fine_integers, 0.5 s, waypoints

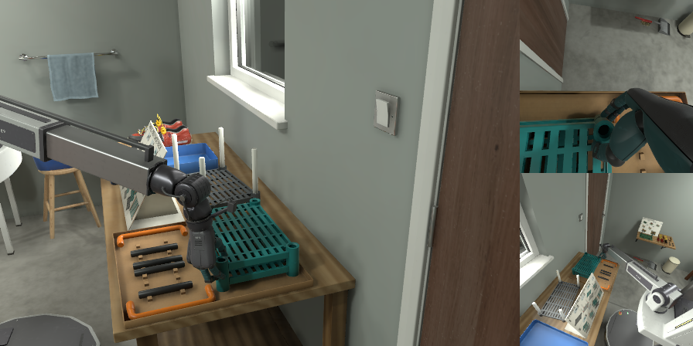R 729 -442 74, 41 47 -78, -34 -72 -61, 43, tips 16 17 122, 24 73 123, 6 77 123, -9 30 72, -18 31 65. Base. Camera 618 -1507 738, 19 91 -36, 98 -21 -2
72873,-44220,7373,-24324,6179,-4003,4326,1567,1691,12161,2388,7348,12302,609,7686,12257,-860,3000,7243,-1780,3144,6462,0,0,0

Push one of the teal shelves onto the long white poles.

72905,-44233,10512,-24230,6172,-3998,2794,1639,2891,12008,2302,6769,12211,609,7181,12157,-859,3003,6934,-1677,3142,6289,2,1,0
